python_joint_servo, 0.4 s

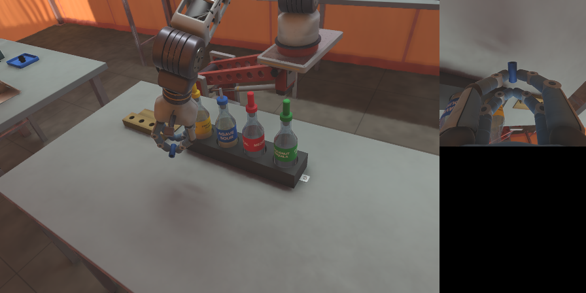R joints 80 52 62 -20 67 73, 344 -722 122, -31 -5 -95, -77 -57 28, 9, tips 18 -12 146, 18 13 146, -18 6 146, -18 -5 146. Torso joints 372. Base. Camera 826 -1050 582, -53 53 -66, 77 62 -13
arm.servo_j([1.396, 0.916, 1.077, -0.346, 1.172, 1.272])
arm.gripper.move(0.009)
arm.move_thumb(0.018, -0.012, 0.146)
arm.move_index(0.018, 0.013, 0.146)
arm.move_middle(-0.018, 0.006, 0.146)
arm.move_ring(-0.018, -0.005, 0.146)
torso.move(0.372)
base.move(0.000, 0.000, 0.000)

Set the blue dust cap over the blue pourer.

arm.servo_j([1.302, 0.865, 1.154, -0.588, 1.183, 1.250])
arm.gripper.move(0.000)
arm.move_thumb(0.018, 0.001, 0.141)
arm.move_index(0.018, -0.005, 0.137)
arm.move_middle(-0.018, -0.012, 0.137)
arm.move_ring(-0.018, 0.012, 0.136)
